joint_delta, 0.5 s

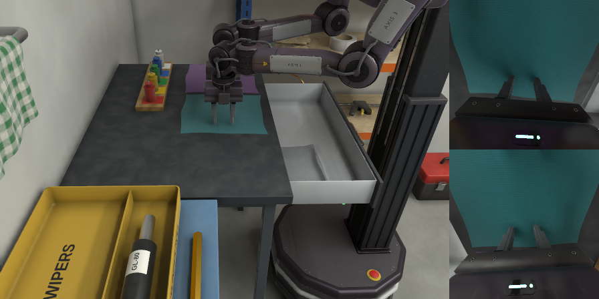R joints 4 -2 -15 84 16 -88 -91, 464 -140 818, 0 0 -100, 100 -1 0, 41. L joints 12 -7 -28 72 -1 -86 -61, 468 9 818, 0 0 -100, -100 1 0, 41. Torso joints 857. Base. Camera 514 1005 1422, -4 -81 -58, -100 4 1

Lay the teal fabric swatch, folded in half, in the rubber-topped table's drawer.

R502497505488497510498500 L503498502487501513502500 B500500500
